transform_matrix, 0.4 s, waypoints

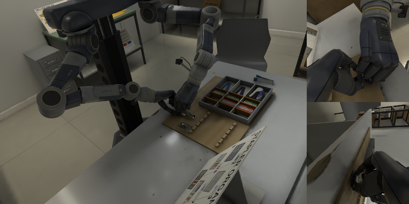R 419 -53 772, 70 11 -70, -11 99 5, 7, tips 13 32 124, 16 63 126, 6 44 69, -10 40 61, -21 40 55. L 437 -50 792, -21 -2 -98, -6 100 0, 7, tips 15 -31 124, 16 -61 126, 6 -44 66, -10 -41 58, -21 -40 53. Base. Camera 908 -581 1397, -61 50 -61, 72 68 -16
right matrix: -0.705 -0.110 0.700 0.419 -0.041 0.993 0.114 -0.053 -0.708 0.052 -0.704 0.772; gripper: 0.007; thumb: 0.013 0.032 0.124; index: 0.016 0.063 0.126; middle: 0.006 0.044 0.069; ring: -0.010 0.040 0.061; little: -0.021 0.040 0.055
left matrix: -0.977 -0.061 -0.206 0.437 -0.058 0.998 -0.017 -0.050 0.207 -0.005 -0.978 0.792; gripper: 0.007; thumb: 0.015 -0.031 0.124; index: 0.016 -0.061 0.126; middle: 0.006 -0.044 0.066; ring: -0.010 -0.041 0.058; little: -0.021 -0.040 0.053
base: 0.000 0.000 0.000

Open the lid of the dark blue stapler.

right matrix: -0.706 -0.109 0.700 0.418 -0.040 0.993 0.114 -0.053 -0.707 0.053 -0.705 0.771; gripper: 0.000; thumb: 0.015 0.037 0.123; index: 0.016 0.057 0.124; middle: 0.006 0.044 0.068
left matrix: -0.977 -0.060 -0.206 0.438 -0.058 0.998 -0.016 -0.048 0.207 -0.004 -0.978 0.791; gripper: 0.000; thumb: 0.016 -0.041 0.121; index: 0.017 -0.051 0.123; middle: 0.006 -0.045 0.063; ring: -0.010 -0.042 0.056; little: -0.022 -0.042 0.050
